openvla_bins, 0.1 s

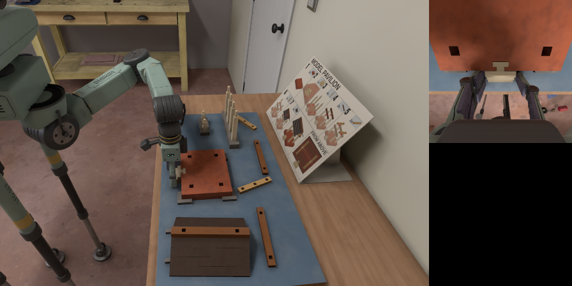R -131 98 855, -4 76 65, 11 65 -76, 61. Base. Camera 670, 3 -76 -65

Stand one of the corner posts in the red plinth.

128 126 126 128 128 128 130 128 128 128
